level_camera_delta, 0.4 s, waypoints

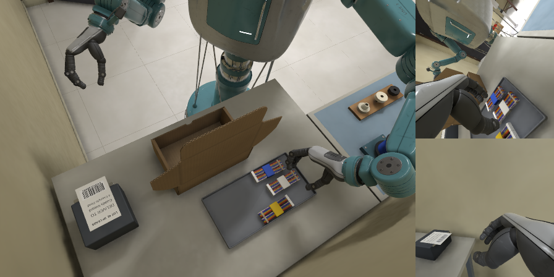R -267 566 451, 21 67 -71, -92 -12 -38, 28, tips 15 25 124, 21 68 125, 4 69 125. L 289 647 237, -29 94 -17, 52 1 -85, 51, tips 15 -14 124, 21 -80 125, 4 -80 125. Base. Camera 742, 6 88 46, 100 -7 0

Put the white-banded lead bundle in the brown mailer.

R500499500500500500501t500500500i500499500m500500500 L498501494498502500501t500500500i500500500m500500500
